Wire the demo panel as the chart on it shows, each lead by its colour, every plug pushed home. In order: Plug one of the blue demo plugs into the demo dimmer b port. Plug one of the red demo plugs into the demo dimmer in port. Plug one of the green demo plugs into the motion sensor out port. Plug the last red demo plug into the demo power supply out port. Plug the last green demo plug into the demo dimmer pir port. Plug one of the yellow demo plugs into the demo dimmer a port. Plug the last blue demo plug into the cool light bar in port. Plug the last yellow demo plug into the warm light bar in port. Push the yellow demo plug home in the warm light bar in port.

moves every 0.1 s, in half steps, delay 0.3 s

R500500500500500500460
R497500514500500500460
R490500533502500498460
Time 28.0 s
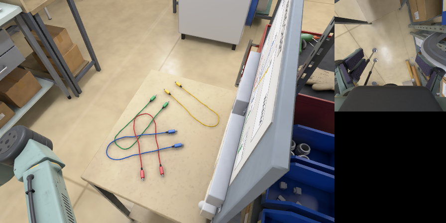C554 R462654240500600500570500429120e406612308

R484502560503502497460
R479502581505502495460
R476504597505502495460e452494575
R472504602505502495460
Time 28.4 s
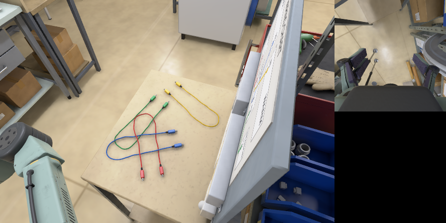C554 R461654244501600501570500429106e404612311

R472502602505502495460
R472502602507502495460
R472504602507502495460e438500564
R473504600507502495464e433498561
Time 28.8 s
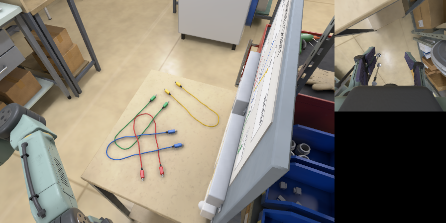C554 R455655264505600504569499428070e395612326

R472504604507502495500
R472502602505502495500
R473502599505502495500
R476504597505502495500e431510544
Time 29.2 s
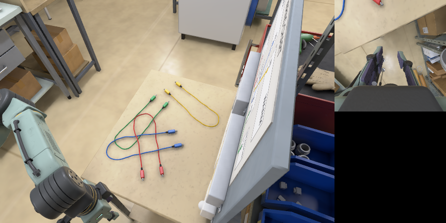C554 R450655285510599508568500427033e382612340

R479504581505502495500
R484502560
R490500535502500498500
R496500516
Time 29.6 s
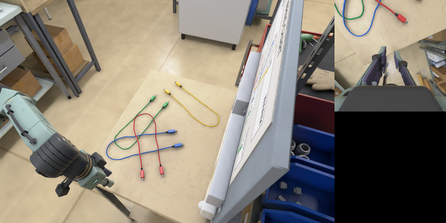C554 R444656305514598512567499425020e367615350

R500500502502500500500
R500500500
hold
hold
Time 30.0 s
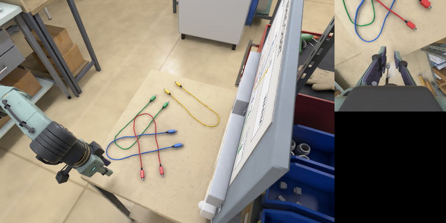C554 R443656312515598513566499425020e361616354

hold
B503503497
B509508493
B516513487
B522518482
B528523478
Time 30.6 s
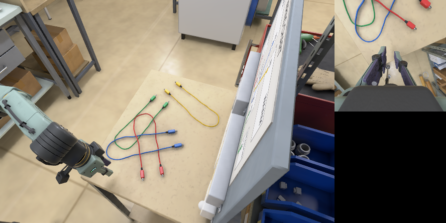C554 R443656312515598513566500425020e361616354

B533527474
B539532469
B542534466
B545537464
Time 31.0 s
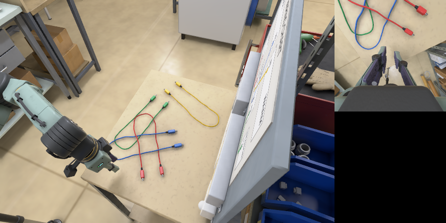C554 R448656316516598513562500422020e368616361

B549539461
B552542459
B555543457
B554543457
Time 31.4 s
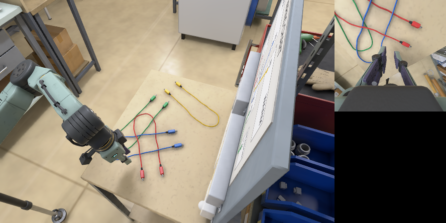C554 R459656322517598511554500416020e382616375

B555543456
B552542458
B551541459
B549540461
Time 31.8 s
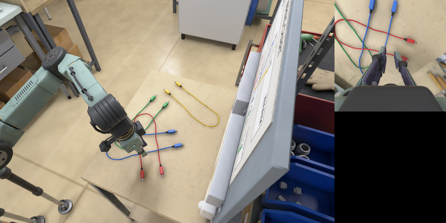C554 R472656328518598509543500410020e403616390

B546537464
B543534466
B537530470
B532527473
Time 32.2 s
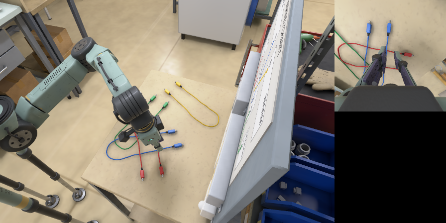C554 R484656333519598507534500406020e424616402

B527523478
B522518483
B516513488
B509507492
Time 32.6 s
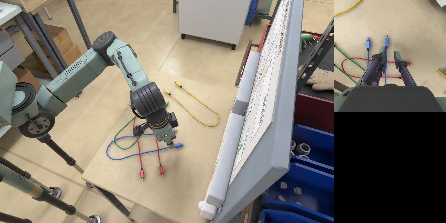C554 R495656335519598505525500403020e441616410

hold
hold
hold
hold
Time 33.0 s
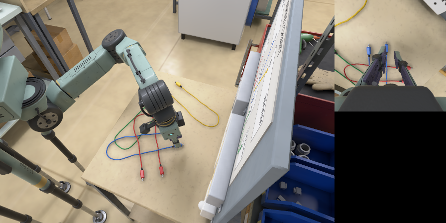C554 R500656336519598504521500402020e449616413

hold
hold
R498518508500500502500
R494536515
R494550519499502504500
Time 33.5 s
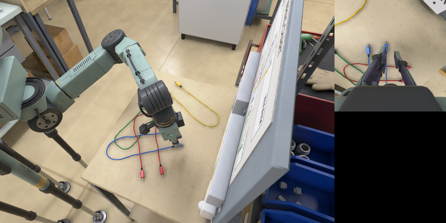C554 R499656336519598504521500402020e449616412

R494550517
R497546512500500502500
R499536506
R500526500e499506504
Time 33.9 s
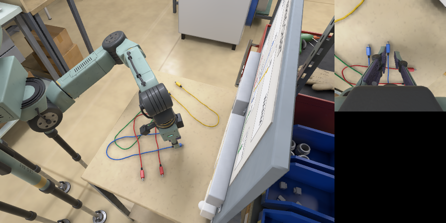C554 R499662338518598504521500402020e448620415

R500516500
R500508500
hold
hold
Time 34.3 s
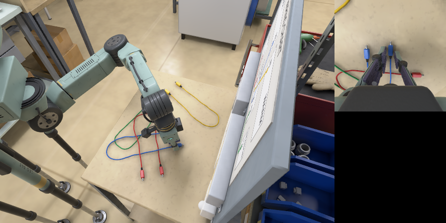C554 R498670340517598503521500402020e448624417

R500500500500500500480
hold
hold
hold
hold
